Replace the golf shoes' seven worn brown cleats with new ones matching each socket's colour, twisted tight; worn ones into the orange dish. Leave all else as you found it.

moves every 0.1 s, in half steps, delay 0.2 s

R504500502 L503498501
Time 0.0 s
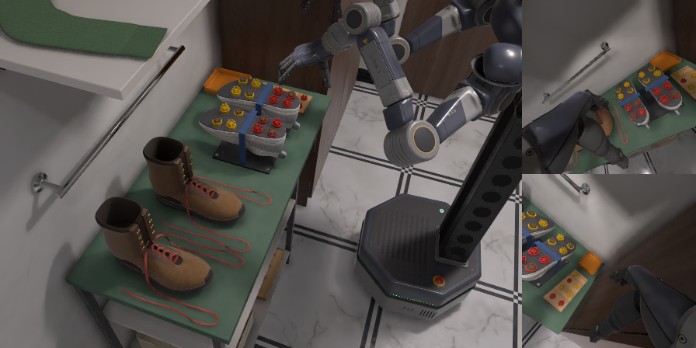C550 R555702595500600500404500528096t515488623i521606624m504606625r487607622l472604602e609715562 L534694496500600500596500472096t515512623i521394624m504394625r487393622l472396602e588686430

hold
Ri501500500r500489501l500498501
R503498501i502500500m501500500r500458494l502476507 L504498502
Ri502500500m502500500r502437467l506446496
Rm502500500r503449447l507439468
Rr502476456l505461455
Rr501496479l501489465
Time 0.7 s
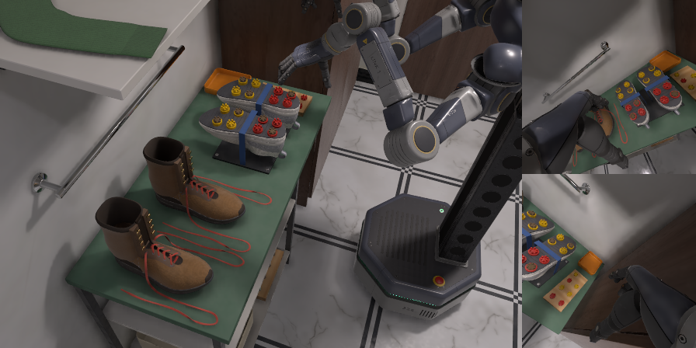C550 R555702595500600500404500528096t515488623i523605624m505606625r488563614l474577609e609715562 L534694496500600500596500472096t515512623i521394624m504394625r487393622l472396602e588686430

Rl500501483
Rt500501500i501498501m500499500r500501495
R511510495500494500500t500509501i500488501m500491500r500501496l501500497e506506484 L508504487
R525528483500486500500t500511501i500486501m500488500e517518465 L516514466
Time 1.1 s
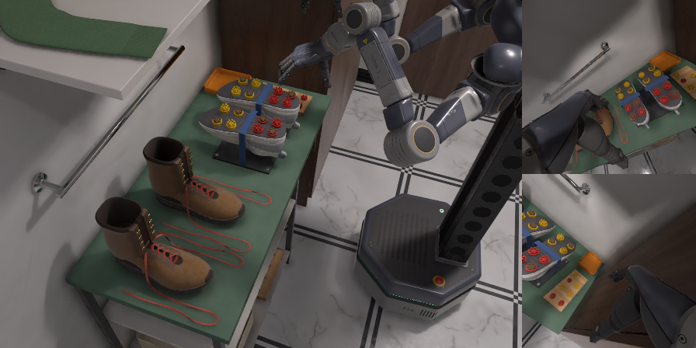C550 R555702595500600500404500528096t515488623i523606624m506606625r490539570l478539563e609715562 L534694496500600500596500472096t515512623i521394624m504394625r487393622l472396602e588686430

R539544469500478500500t500515501i500488500m500488500e529524442 L524524438
R550554460500472500500t500512500i500490499m500488500e539524428 L531530420
R554560455500470500500t500513500i500489500m500488500e547522426 L534536410
R555564456500468500500t500514500i500488500m500488500e551518428 L536538409
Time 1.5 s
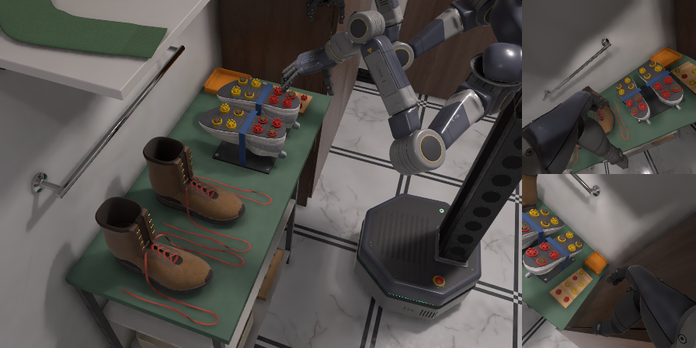C550 R558707592500600500402500521082t515497624i523593626m506597625r490540566l479539560e613718555 L536696491500600500596500472096t515512623i521394624m504394625r487393622l472396602e593690425

R549558462500470500500t500513500i500488500m500488500e548508435 L534536410
R541548471500476500500t500510500i500488500m500488500e540500445 L532536411
R528532481500484500500t500508500i500495500m500489500e526496463 L532536411
Rt500502500i500496500m500495500 L534536410
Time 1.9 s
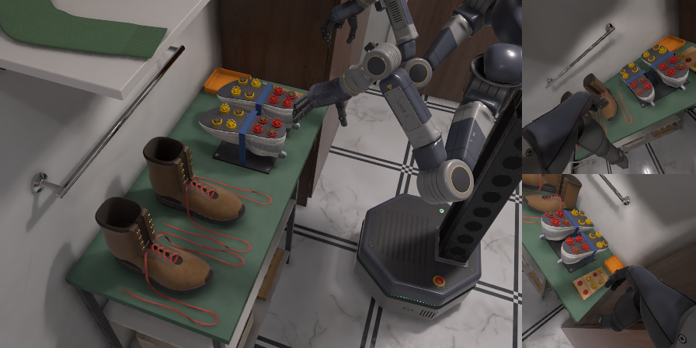C550 R571721582499600500400499496048t515516624i523577625m506580625r490540566l479539560e624722539 L544705469500600500596500472096t515512623i521394624m504394625r487393622l472396602e609701414

Rt500503500m500497500 L531532420
R501498502t500504499i500497499m500497499 L524526436
Rt501518496i499491498m500490497r500500497l500500498 L517516460
Rt500506499i500497500m500497499r500500499l500500499
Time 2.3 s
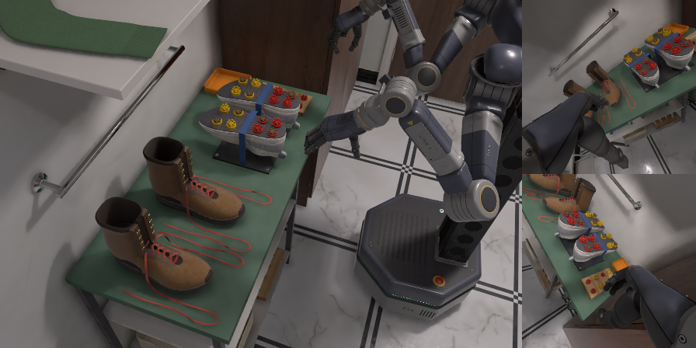C550 R574725579499600500401499488033t515522624i523570625m506570625r490540566l479539560e627722534 L551713450500600500596500472096t515512623i521394624m504394625r487393622l472396602e626712410

Rt500497501i501502501m500503501r500500501l500500501
Ri501505501l500500501
Rr500500501 L503498501
L503498501
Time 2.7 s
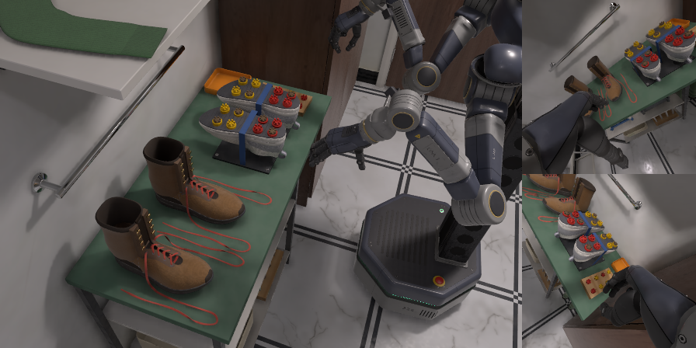C550 R574725579500600500401500489020t515531623i523566625m506566624r490540565l479539559e627722534 L553716444500600500596500472096t515512623i521394624m504394625r487393622l472396602e630715410

Rt500499500
R506498501 L504496502
hold
hold
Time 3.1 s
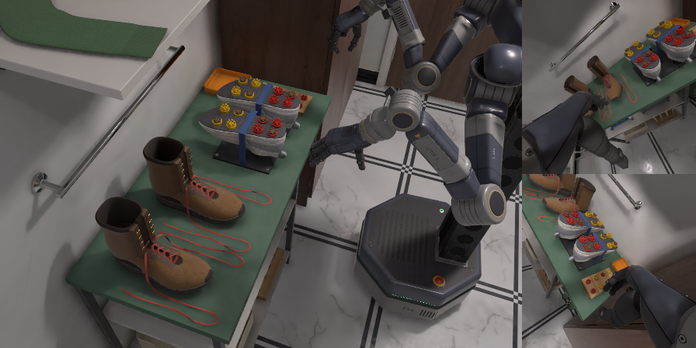C550 R574725579500600500401500489029t515525624i524569625m506569625r490540566l479539560e627722534 L553716444500600500596500472096t515512623i521394624m504394625r487393622l472396602e630715410

L504498502
R504496502 L504494502e503492498
R504484502e500484500 L504482502e503482498
R503470501e500468500 L503468501e502470499
R501456502e497458499 L503456501e500460500
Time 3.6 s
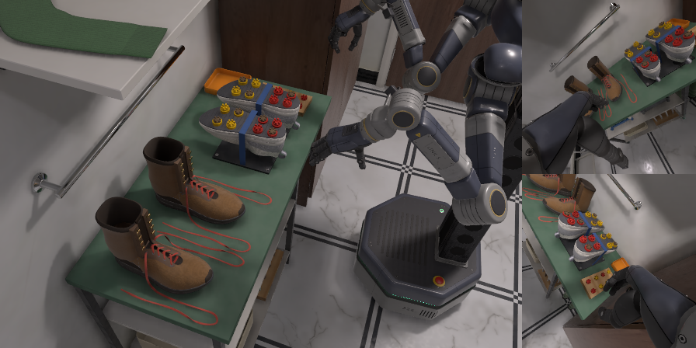C550 R575725579500600500401500489029t515525624i524569625m506569625r490540566l479539560e627722534 L553715444500600500596500472096t515512623i521394624m504394625r487393622l472396602e630714410

R501446502e494450502 L503446501e496452498
R504448502e494452502 L504448502e496454498
R503460501e498460501 L504458502e498460501
R503464501e501464502 L501462502e501464502
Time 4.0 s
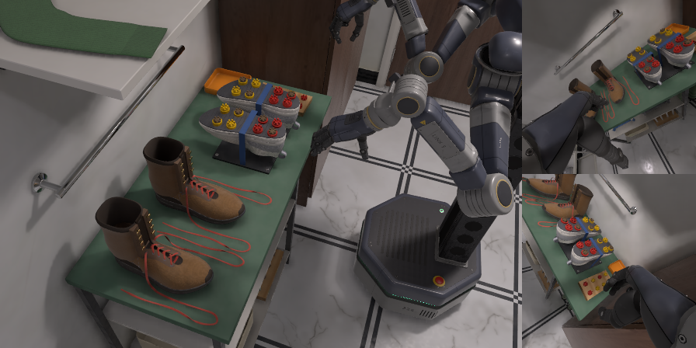C550 R574715579499600500401500489029t515525624i524569625m506569625r490540566l479539560e626713534 L553705444500600500596500472096t515512623i521394624m504394625r487393622l472396602e630705409

R503460501e500460500 L501458502e500460500
R504460502e500460500 L504458502e500462500
R504460502e500460500 L504460502e500464500
R503460501e500460500 L503460501e500462500
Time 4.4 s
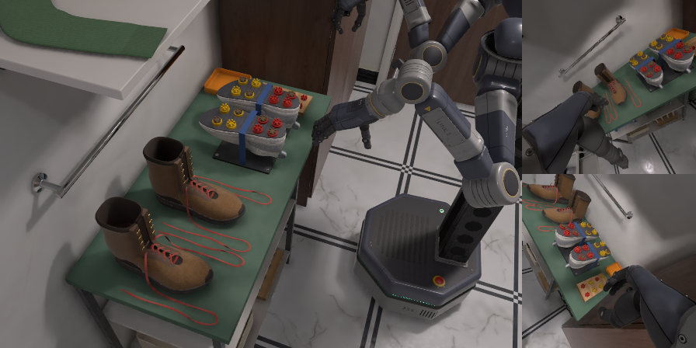C550 R574706579500600500401500489029t515525624i524569625m506569625r490540566l479539560e626704534 L553696444500600500596500472096t515512623i521394624m504394625r487393622l472396602e629696409

R503462501e500462500 L503462501e500462500
R503468501e503466501 L503466501e501468502
R504480502e507474500 L504478502e505476504
hold
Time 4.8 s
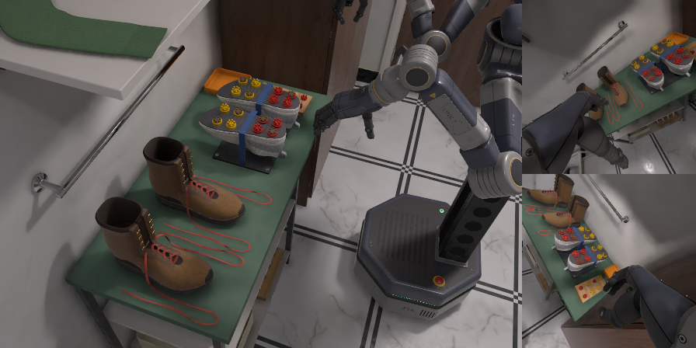C550 R574698579500600500401500489029t515525624i524569625m506569625r490540566l479539560e626696534 L553688444500600500596500472096t515512623i521394624m504394625r487393622l472396602e630688409

hold
hold
R501496502
hold
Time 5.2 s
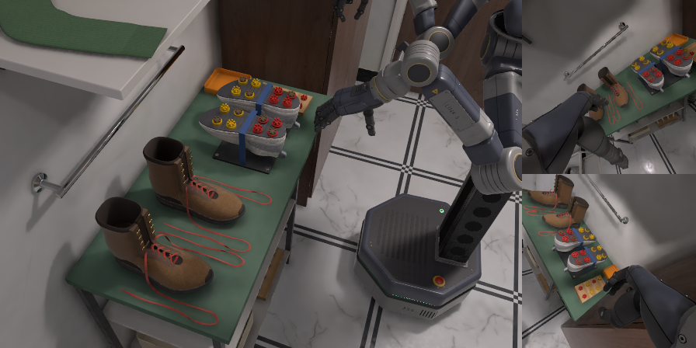C550 R575696579500600500401500488029t515525624i524569625m506569625r490540566l479539560e627693534 L553686444500600500596500472096t515512623i521394624m504394625r487393622l472396602e630685410

B501501501
B507505504
B517513510
B526521516
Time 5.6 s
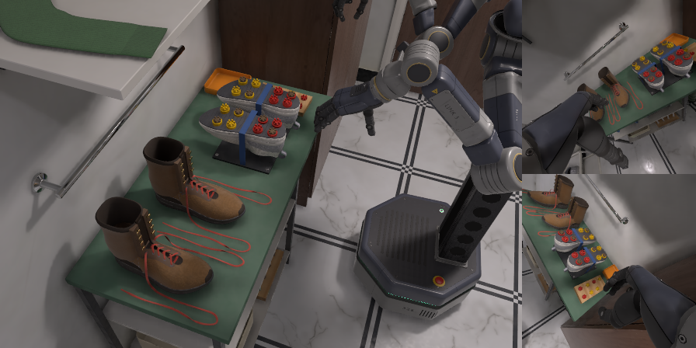C550 R574696579499600500401500488029t515525624i524569625m506569625r490540566l479539560e627692534 L553686444500600500596500472096t515512623i521394624m504394625r487393622l472396602e630685409

B534527521
B541532525
L496502498500500500500 B546537529
B549540531
